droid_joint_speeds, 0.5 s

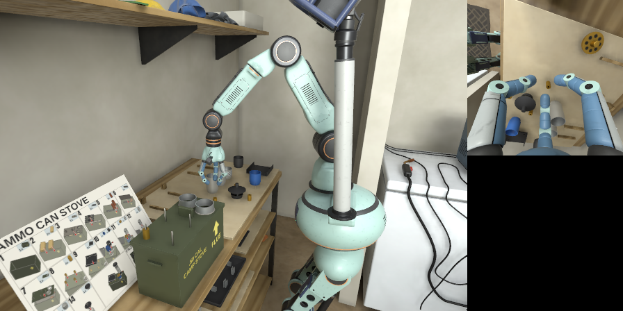R joints -18 19 115 -2 40 35, 409 135 167, 1 1 -100, 97 -26 1, 34, tips 0 -25 146, 22 13 146, -22 13 147. Torso joints 303. Base. Camera -66 1107 659, 35 -87 -34, -93 -37 0

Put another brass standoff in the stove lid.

[0.33, 0.33, 0.00, 0.03, -0.33, -0.35, 0.76, 0.000, 0.000, 0.000, 0.000, 0.000, 0.000, 0.000, 0.000, 0.000, 0.000, 0.000, 0.000, 0.000]
